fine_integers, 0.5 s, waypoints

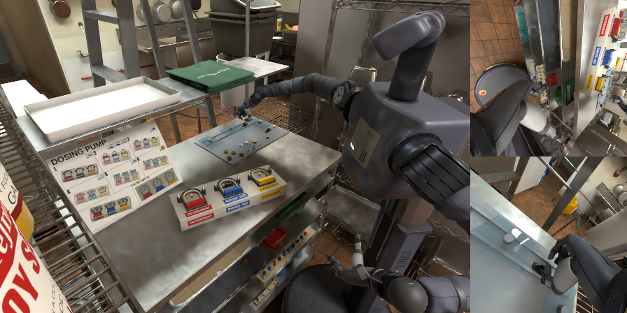R 406 -802 41, 0 0 -100, 70 -71 0, 5, tips 17 32 106, 18 62 108, 7 44 74, -10 40 66, -21 39 59. L 193 176 102, -13 -99 -5, -51 3 86, 96, tips 15 12 123, 21 -106 124, 4 -106 125, -13 -107 122, -28 -104 102. Base. Camera 531 671 771, -4 -83 -56, -100 6 -1
40595,-80190,4076,-29026,-11920,-36,535,1725,3232,10643,1806,6152,10760,656,4382,7370,-990,4011,6582,-2150,3943,5933,19322,17551,10179,15392,-5374,3083,9600,1507,1201,12308,2107,-10566,12423,401,-10620,12530,-1251,-10690,12154,-2812,-10438,10222,0,0,0

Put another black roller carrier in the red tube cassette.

40483,-80216,3985,-29029,-11901,-8,533,1721,3245,10641,1805,6142,10751,652,4322,7385,-997,3984,6617,-2128,3945,5943,19336,17559,10152,15392,-5372,3087,9600,1507,1201,12308,2107,-10566,12423,401,-10620,12530,-1251,-10690,12154,-2812,-10437,10222,0,-5,1
